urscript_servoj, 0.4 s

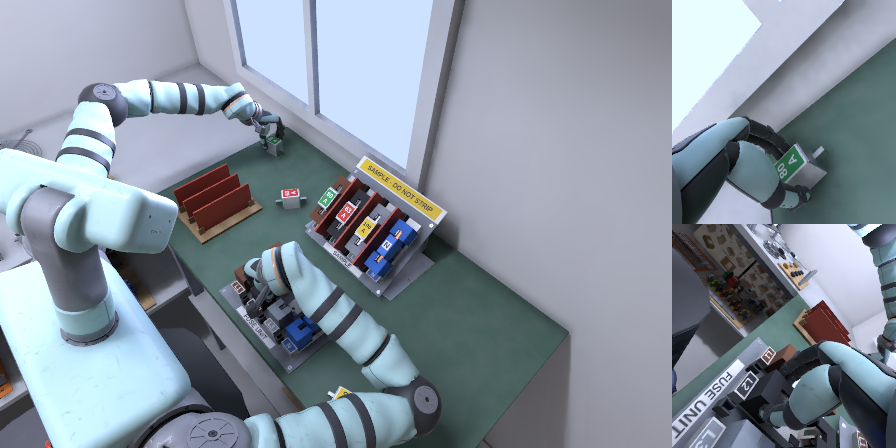R joints 76 39 -49 131 -131 90 165, 348 27 56, 2 1 -100, 2 100 1, 33, tips 13 16 104, 18 61 105, 3 62 105. L joints 110 78 -112 77 -103 45 -150, 668 422 40, 0 0 -100, -98 -21 0, 43, tips 12 -11 104, 18 -67 105, 3 -67 105. Torso joints 156. Base. Camera 145 -424 803, 44 49 -76, 74 -67 0
servoj([1.3256, 0.6830, -0.8578, 2.2879, -2.2937, 1.5689, 2.8770]) # right
rq_move(152) # right
set_thumb([0.013, 0.016, 0.104]) # right
set_index([0.018, 0.061, 0.105]) # right
set_middle([0.003, 0.062, 0.105]) # right
servoj([1.9169, 1.3532, -1.9539, 1.3460, -1.8002, 0.7800, -2.6145]) # left
rq_move(118) # left
set_thumb([0.012, -0.011, 0.104]) # left
set_index([0.018, -0.067, 0.105]) # left
set_middle([0.003, -0.067, 0.105]) # left
set_torso([0.156])
set_base([0.000, 0.000, 0.0000])

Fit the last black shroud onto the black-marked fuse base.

servoj([1.3236, 0.6877, -0.8535, 2.2917, -2.2906, 1.5691, 2.8758]) # right
rq_move(145) # right
set_thumb([0.013, 0.015, 0.104]) # right
set_index([0.018, 0.062, 0.105]) # right
set_middle([0.003, 0.063, 0.105]) # right
servoj([1.9133, 1.3499, -1.9536, 1.3442, -1.8019, 0.7768, -2.6102]) # left
rq_move(156) # left
set_thumb([0.012, -0.017, 0.104]) # left
set_index([0.018, -0.060, 0.105]) # left
set_middle([0.003, -0.060, 0.105]) # left
set_base([0.000, 0.000, -0.0001])
